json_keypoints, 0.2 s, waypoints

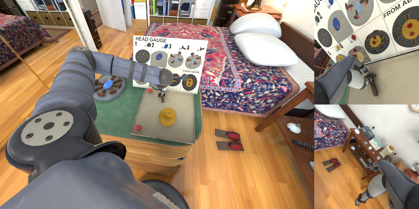R 539 -212 294, -1 0 -100, 80 -60 0, 96, tips 15 -12 123, 21 106 124, 4 106 125, -13 107 122, -28 104 102. L 528 364 33, 0 0 -100, -63 -77 0, 0, tips 15 -35 124, 17 -55 126, 7 -44 70, -10 -40 62, -21 -39 56. Base. Camera 109 49 552, 49 41 -77, 64 -77 0
{"right": {"points": [540.1, -211.5, 413.9, 493.2, -176.6, 294.1, 585.7, -246.5, 293.7], "thumb": [14.9, -12.0, 123.1], "index": [21.1, 105.7, 124.2], "middle": [3.9, 106.3, 125.3], "ring": [-12.5, 106.7, 121.6], "little": [-28.2, 104.4, 102.2]}, "left": {"points": [527.6, 363.4, 152.6, 521.7, 355.9, 32.6, 534.4, 371.4, 32.7], "thumb": [15.2, -34.7, 124.1], "index": [16.9, -54.6, 125.6], "middle": [6.7, -43.8, 69.5], "ring": [-9.6, -40.0, 61.5], "little": [-20.7, -39.3, 55.7]}, "base": [0.0, 0.0, 0.000]}

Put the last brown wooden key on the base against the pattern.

{"right": {"points": [539.7, -211.6, 414.1, 492.9, -176.7, 294.3, 585.4, -246.6, 293.9]}, "left": {"points": [528.2, 364.5, 166.7, 521.4, 356.1, 46.7, 534.4, 372.0, 46.6], "thumb": [16.3, -47.0, 120.3], "index": [18.5, -43.2, 121.5], "middle": [6.7, -43.8, 66.6], "ring": [-9.5, -40.0, 58.6], "little": [-20.7, -39.2, 53.8]}}
